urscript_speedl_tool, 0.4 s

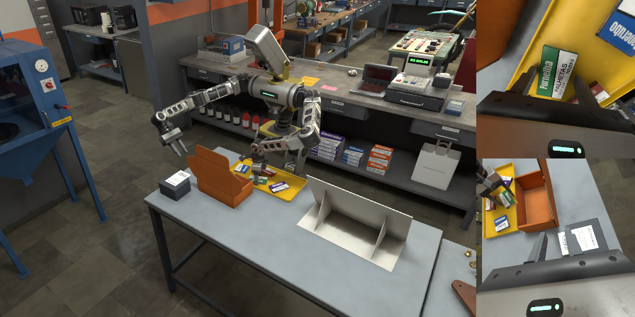R -311 881 1371, 54 72 -43, -62 0 -78, 34. L 78 1064 1380, 0 100 0, 23 0 97, 73. Base. Camera 1883, -2 56 83, 100 3 0

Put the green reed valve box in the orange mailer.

speedl(in_tool([0.000, 0.000, 0.000, 0.00, 0.00, 0.00]), a=5) # right
rq_move(176) # right
speedl(in_tool([0.000, -0.001, 0.002, 0.00, 0.00, 0.00]), a=5) # left
rq_move(95) # left
set_base([0.000, 0.000, 0.000])
